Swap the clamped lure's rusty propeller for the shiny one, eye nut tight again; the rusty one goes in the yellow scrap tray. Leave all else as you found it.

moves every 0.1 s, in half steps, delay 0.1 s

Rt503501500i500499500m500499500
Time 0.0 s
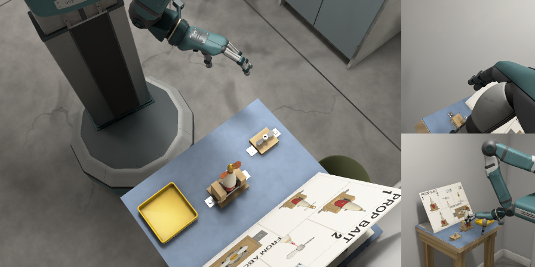C567 R512719388545588483579452461096t515488623i521606624m504606625e492604392

Rt500513501i500498500m500484500
Rt499516502i501484504m500479501
Rt498516500i502479503m499484502
Ri502478503m499481498
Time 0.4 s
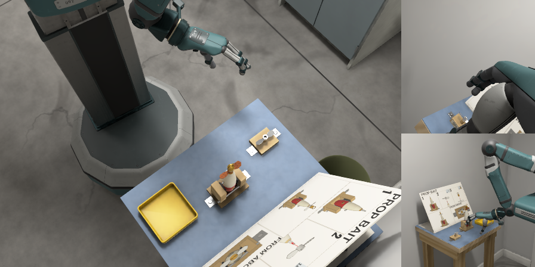C567 R512719388545588483579452461071t515503625i522591628m504587627e492604392

Ri500478500m500481497
Rt500501500i499479498m501481496
Ri498479496m501484496
Ri498480494m501485496
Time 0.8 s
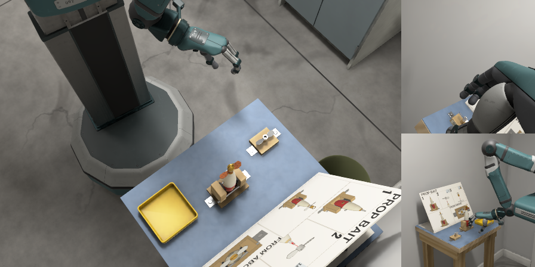C567 R512719388545588483579452461041t515508624i522563626m504564622e492604392

Ri499481493m500486496
Ri499487493m500487495
Rm500490496
hold
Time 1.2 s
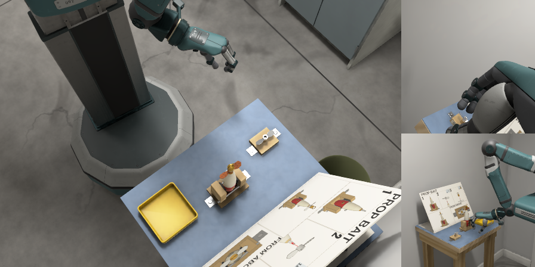C567 R512719388545588483579452461023t515508624i520544618m504547617e492604392

Ri500499500
R498496490502504500500
R495490474504510499500
R493482450510518500500
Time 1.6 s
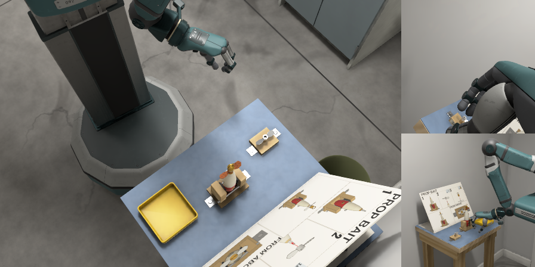C567 R512718385544588483577453458021t515508624i520543618m504545616e491602390

R489474427514528499500
R485468409518534499500
R483464395520536498500
R484462389520538496500
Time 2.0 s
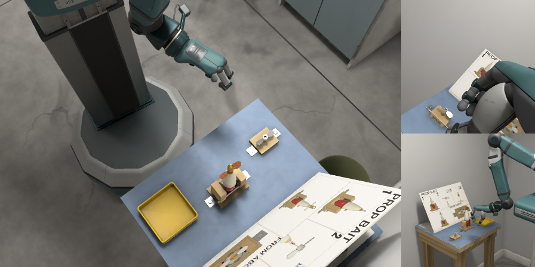C567 R510712367541590485564459435021t515508624i520543618m504545616e479590383

R482460387520536496500
R480460388517536495500
R479462386517534495500
R480464390517532495500
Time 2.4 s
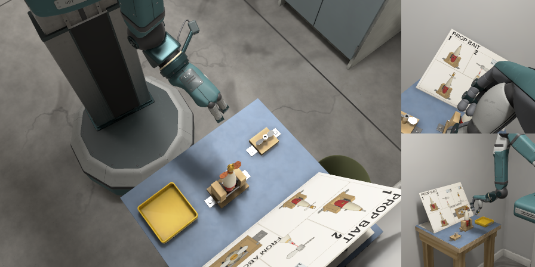C567 R506704343541590487543468416021t515508624i520543618m504545616e464579379

R482466400515530495500
R483474420511524496500
R487482441508516497500
R492490465504510497500
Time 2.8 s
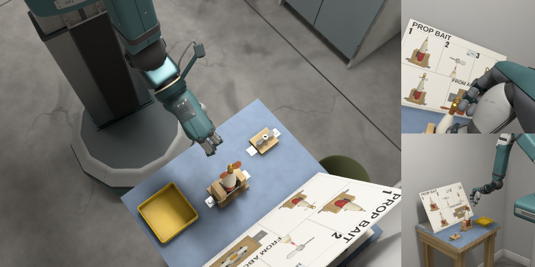C567 R504698326542590489527476407021t515508624i520543618m504545616e456575378

hold
R497498496
hold
hold
R499500494510506500500
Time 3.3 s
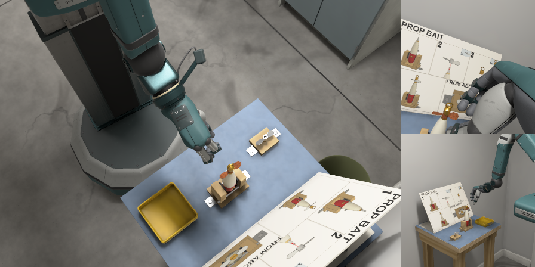C567 R503698325543590488525476406021t515508624i520543618m504545616e455574377

R502502487524514498500
R507506480542526496500
R507508474558538495500
R507508470565548498500
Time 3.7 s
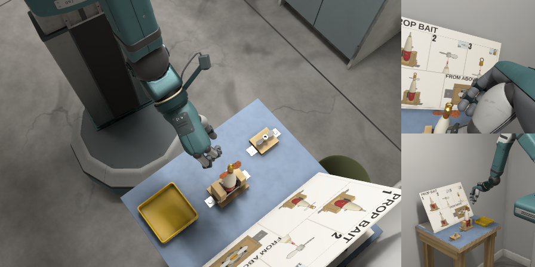C567 R505699322544590503510499401021t515508624i520543618m504545616e454573378

R507508470568554504500
R505510473567558508500
R506508477561560513500
R505508481556560518500
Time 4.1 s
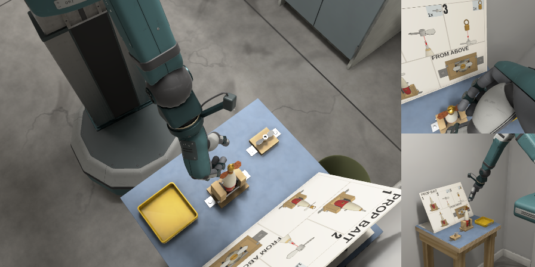C567 R507701317548583527470545416021t515508624i520543618m504545616e456578374

R505508485551558521500
R504516491536544520500
R502530498518524511500
R500536500507508505500
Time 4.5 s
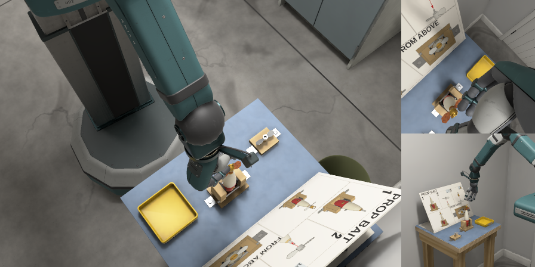C567 R508703315549580535437560451021t515508624i520543618m504545616e460587368

R500534500
R500526500
hold
hold
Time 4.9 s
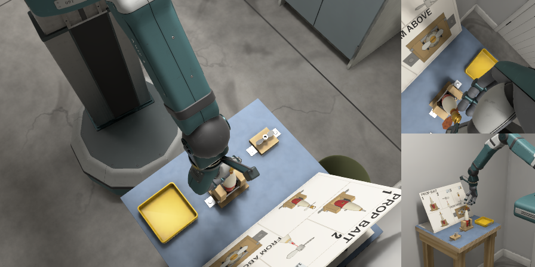C567 R508710315549580536435560453021t515508624i520543618m504545616e462590366

hold
hold
R508500509500498500500
R517498517500496500500
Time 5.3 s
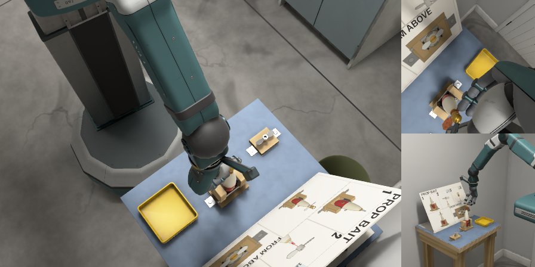C567 R508710315549580536436560453021t515508624i520543618m504545616e462590366

R522498518500494500500
R519500513500494500500
R511502506500484500500
R504500501500474500500
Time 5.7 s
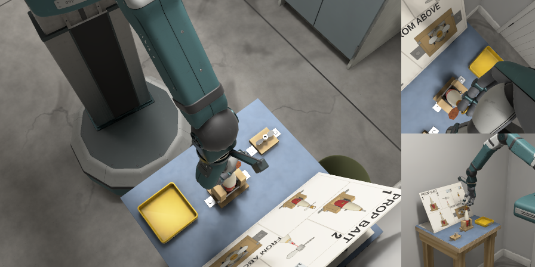C567 R512710318547580538438560449021t515508624i520543618m504545616e464590367

R502498500500466500500
R502498500500462500500
R502500500500456500500m501499500
R502500500500448500500
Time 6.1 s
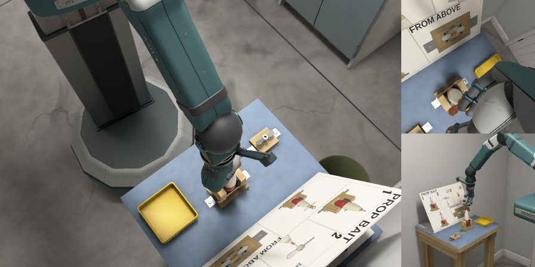C567 R513709319535580549454560435022t515508624i520544618m504545616e465591367

R504500499500436500500i500499499m501498500
R506500501500422500500i500498498
R509500502500408500500i500497498m499498499
R509500504500398500500m499498498
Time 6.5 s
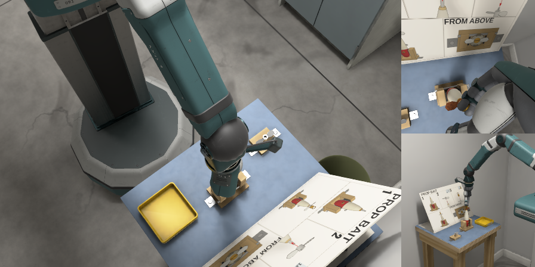C567 R512709319506580560492560421021t515508624i521543617m506544617e466595365

R507498505500394500500i499498500
R505500505500392500500i499499501m500501499
R503500508500392500500m500502500
R501500508500392500500i499500501m500504501
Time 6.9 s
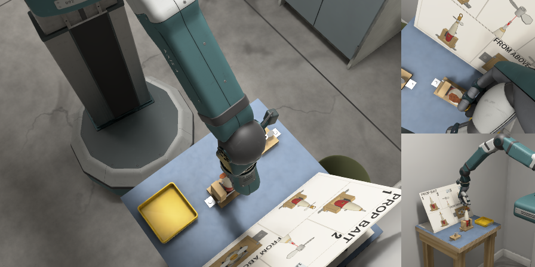C567 R512710320461580546552561439020t515508624i520542618m505543615e470598366

R499500508500390500500i500501500m501504502
R499500508500390500500i501501499m501503503
R497500507500392500500i501502498m501501502
R495500507500392500500i501501498m500499502
